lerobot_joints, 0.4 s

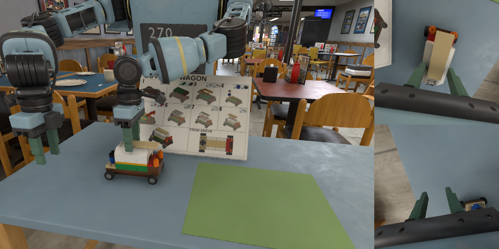R joints 84 29 -85 61 -104 76 -54, 583 -250 113, 1 -1 -100, -100 5 -1, 40. L joints 86 -4 -97 61 -105 76 -24, 480 -64 107, 1 0 -100, 100 -4 1, 49. Torso joints 486. Base. Camera 1044 137 401, -92 -7 -37, -9 100 2
{"right_j1.pos": 84.1, "right_j2.pos": 28.8, "right_j3.pos": -85.4, "right_j4.pos": 61.1, "right_j5.pos": -104.1, "right_j6.pos": 76.3, "right_j7.pos": -54.0, "right_grip.pos": 36, "left_j1.pos": 85.7, "left_j2.pos": -3.8, "left_j3.pos": -96.7, "left_j4.pos": 61.5, "left_j5.pos": -105.4, "left_j6.pos": 76.3, "left_j7.pos": -24.0, "left_grip.pos": 44, "t1.pos": 485.8, "forward.pos": 0.0, "left.pos": 0.0, "turn_left.pos": 0.0}

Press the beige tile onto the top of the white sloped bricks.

{"right_j1.pos": 84.1, "right_j2.pos": 28.8, "right_j3.pos": -85.4, "right_j4.pos": 61.0, "right_j5.pos": -104.1, "right_j6.pos": 76.3, "right_j7.pos": -54.1, "right_grip.pos": 36, "left_j1.pos": 86.5, "left_j2.pos": 0.8, "left_j3.pos": -96.6, "left_j4.pos": 67.0, "left_j5.pos": -105.4, "left_j6.pos": 76.6, "left_j7.pos": -23.1, "left_grip.pos": 44, "t1.pos": 485.8, "forward.pos": -0.1, "left.pos": 0.0, "turn_left.pos": 0.0}
